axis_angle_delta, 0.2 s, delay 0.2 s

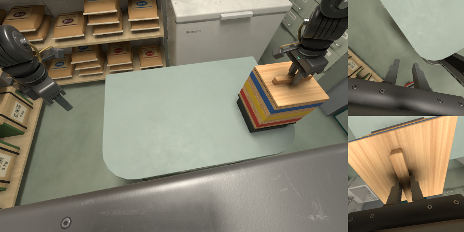R 430 -501 257, 0 -26 -97, 100 -1 0, 20. L 460 280 261, 0 -1 -100, -76 -64 0, 31. Camera 115 -13 687, 48 -9 -87, -18 -98 0

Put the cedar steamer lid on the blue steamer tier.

right position: 0.0 0.0 -0.4; rotation: -0.12 -0.20 -0.97 0.1; gripper: 0.9
left position: 0.0 0.0 0.0
